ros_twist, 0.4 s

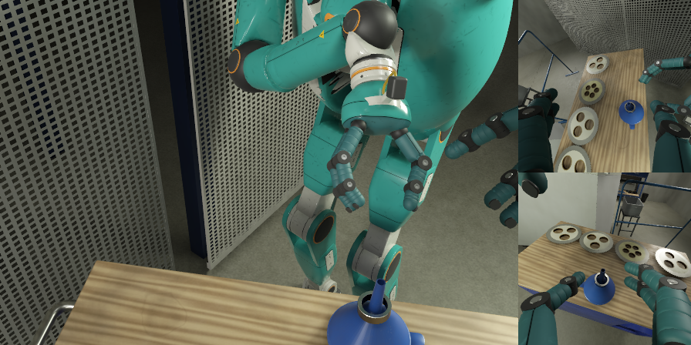R 424 243 990, 63 55 -54, 72 -67 16, 56, tips 0 -37 145, 12 36 147, -12 36 147. L 451 349 1111, 63 -43 -64, -74 -57 -35, 126, tips 0 75 145, 12 -74 147, -12 -74 147. Camera 903 449 1474, -57 -48 -66, -64 77 0

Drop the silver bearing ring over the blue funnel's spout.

finished: true
